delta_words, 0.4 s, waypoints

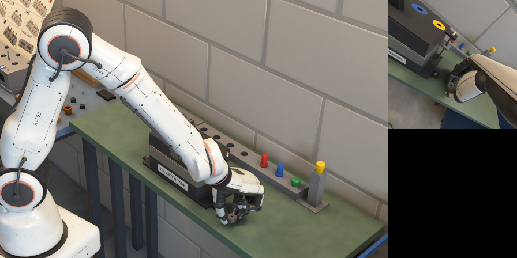R 123 1037 1183, 0 100 0, 74 0 67, 19, tips 22 46 177, 34 86 178, 9 86 178, -14 57 94, -30 55 84. Base. Camera 1059, 1 54 84, 100 -2 0

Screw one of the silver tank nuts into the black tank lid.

R down 1 near 1 tipaway 0 close 19t502523492i498489496m499490495r500500496l501501495 B500500500
